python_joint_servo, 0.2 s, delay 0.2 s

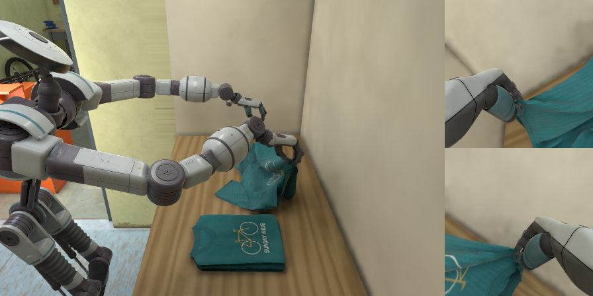R joints 94 7 -73 62 25 -59 57, 988 137 236, 31 3 -95, 94 10 31, 0, tips 23 53 151, 29 73 154, 6 72 154. L joints 85 64 -68 64 84 -27 -4, 895 657 191, 33 0 -94, -94 0 -33, 0, tips 24 -54 150, 30 -74 154, 6 -71 153. Torso joints 498. Base. Camera 709 -1120 994, -1 88 -48, 100 0 -1
right.servo_j([1.648, 0.114, -1.276, 1.087, 0.438, -1.031, 0.996])
right.gripper.move(0.000)
right.move_thumb(0.023, 0.053, 0.151)
right.move_index(0.029, 0.073, 0.154)
right.move_middle(0.006, 0.072, 0.154)
left.servo_j([1.485, 1.116, -1.192, 1.109, 1.472, -0.478, -0.068])
left.gripper.move(0.000)
left.move_thumb(0.024, -0.054, 0.150)
left.move_index(0.030, -0.074, 0.154)
left.move_middle(0.006, -0.071, 0.153)
torso.move(0.498)
base.move(0.000, 0.000, 0.000)

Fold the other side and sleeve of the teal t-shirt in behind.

right.servo_j([1.647, 0.110, -1.276, 1.071, 0.440, -1.013, 0.985])
right.move_thumb(0.025, 0.075, 0.141)
right.move_index(0.029, 0.055, 0.147)
right.move_middle(0.006, 0.064, 0.150)
left.servo_j([1.484, 1.111, -1.195, 1.105, 1.460, -0.474, -0.058])
left.gripper.move(0.001)
left.move_thumb(0.025, -0.074, 0.141)
left.move_index(0.029, -0.055, 0.147)
left.move_middle(0.006, -0.066, 0.150)
